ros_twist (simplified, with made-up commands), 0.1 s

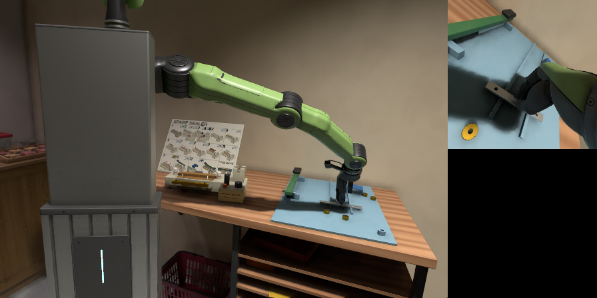R 125 -776 857, -1 -3 -100, 91 -41 1, 0, tips 15 39 124, 24 54 125, 7 54 125, -10 40 63. Base. Camera -801 -209 1235, 97 -12 -20, -11 -99 4

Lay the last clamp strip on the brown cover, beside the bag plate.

twist: {linear: {x: 0.000, y: 0.000, z: 0.000}, angular: {x: 0.00, y: 0.00, z: 0.00}}
gripper: {position: 0.000}
thumb: {thumb_x: 0.000, thumb_y: 0.000, thumb_z: 0.000}
index: {index_x: 0.000, index_y: 0.000, index_z: 0.000}
middle: {middle_x: 0.000, middle_y: 0.000, middle_z: 0.000}
ring: {ring_x: 0.000, ring_y: 0.000, ring_z: 0.000}
cmd_vel: {linear: {x: 0.000, y: 0.000}, angular: {z: 0.00}}
